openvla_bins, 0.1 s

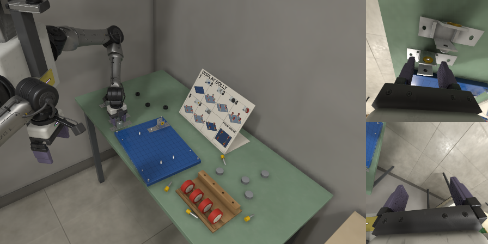R -367 68 798, -6 77 63, -12 63 -77, 94. L -360 -10 1561, -6 77 63, 80 -34 49, 52. Base. Camera 1052, 6 -77 -63

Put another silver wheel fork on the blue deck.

128 128 128 128 128 128 255 128 130 130 128 128 128 141 128 128 128
